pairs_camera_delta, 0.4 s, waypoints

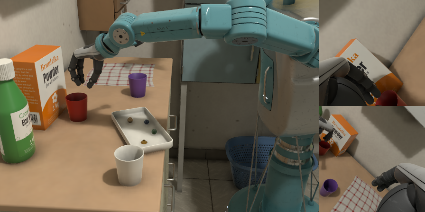R 85 -381 1088, -1 90 43, -100 -3 5, 96, tips 15 -12 123, 21 106 124, 4 106 125. L -210 -69 957, -22 83 50, 87 40 -27, 14, tips 15 -32 124, 21 -61 126, 4 -61 126. Camera 474, 1 -90 -43

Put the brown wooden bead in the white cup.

R: position x=+0 y=+0 z=+0 | L: position x=+91 y=+10 z=-16 rotation rx=-2.3 ry=+8.0 rz=+0.2 thumb thumb_x=+0 thumb_y=+0 thumb_z=+0 index index_x=+0 index_y=+0 index_z=+0 middle middle_x=+0 middle_y=+0 middle_z=+0
